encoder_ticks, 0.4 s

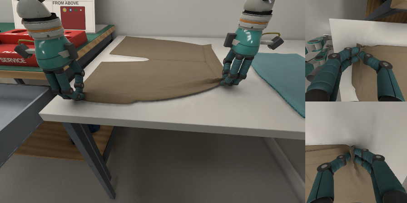R joints 81 40 -77 63 -94 75 39, 575 -183 818, 1 2 -100, -100 0 -1, 6, tips 0 -21 145, 12 2 146, -12 2 147. L joints 62 58 -60 98 74 -83 -128, 462 241 818, 0 -1 -100, 100 1 0, 0, tips 0 14 144, 12 0 145, -12 0 144. Torso joints 477. Base. Head 6 40. Camera 192 8 1040, 76 8 -64, 10 -99 0
2970,2508,1169,2765,983,2906,2491,6,0,-21,145,12,2,146,-12,2,147,2755,2709,1361,3166,2893,1103,593,0,0,14,144,12,0,145,-12,0,144,477,0,0,2048,2114,2505

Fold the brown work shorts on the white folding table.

2968,2504,1168,2756,984,2906,2486,0,0,6,133,12,-16,135,-12,-18,135,2754,2706,1360,3162,2892,1103,592,0,0,-8,133,12,16,136,-12,16,135,477,0,0,2048,2113,2505
